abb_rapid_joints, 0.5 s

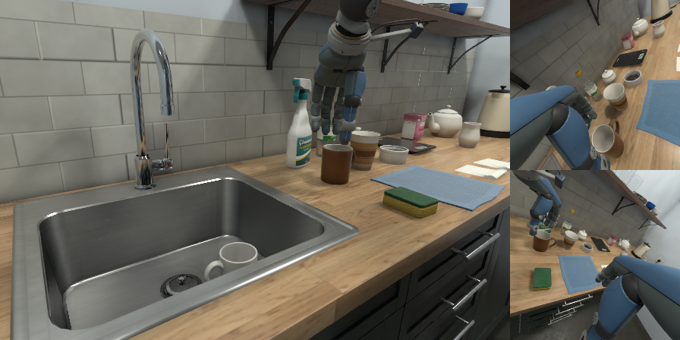R joints 144 0 42 117 84 40 -68, 601 17 354, 0 0 -100, 100 0 0, 154, tips 26 -17 196, 37 167 199, 7 168 200, -22 168 194. L joints 135 17 8 90 -69 -17 59, 820 372 314, -2 1 -100, -99 -15 2, 101, tips 27 -11 198, 37 -138 200, 7 -138 199, -22 -139 194. Torso joints 330. Camera -15 464 458, 94 14 -30, 16 -99 2
T_ROB_R: MoveAbsJ [143.7,0.3,41.7,116.5,83.9,40.0,-68.2], vmax, fine, tool0;
T_ROB_R: g_MoveTo 153.6;
T_ROB_R: Set_thumb [26.3,-17.3,196.4];
T_ROB_R: Set_index [37.1,167.0,198.5];
T_ROB_R: Set_middle [7.0,167.8,199.6];
T_ROB_R: Set_ring [-22.1,168.4,193.7];
T_ROB_L: MoveAbsJ [134.6,16.9,7.9,90.4,-69.4,-17.2,59.0], vmax, fine, tool0;
T_ROB_L: g_MoveTo 101.0;
T_ROB_L: Set_thumb [26.7,-11.2,198.1];
T_ROB_L: Set_index [37.2,-137.9,200.0];
T_ROB_L: Set_middle [7.4,-138.2,199.4];
T_ROB_L: Set_ring [-22.1,-139.0,193.9];
Set_torso [329.7];

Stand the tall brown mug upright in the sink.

T_ROB_R: MoveAbsJ [143.7,0.3,41.7,116.5,84.1,40.0,-68.4], vmax, fine, tool0;
T_ROB_L: MoveAbsJ [133.6,17.4,8.6,89.6,-69.5,-15.9,57.9], vmax, fine, tool0;
T_ROB_L: g_MoveTo 101.1;
T_ROB_L: Set_thumb [26.7,-11.3,198.1];
T_ROB_L: Set_index [37.1,-137.8,200.1];
T_ROB_L: Set_middle [7.4,-138.0,199.4];
T_ROB_L: Set_ring [-22.1,-139.2,193.9];
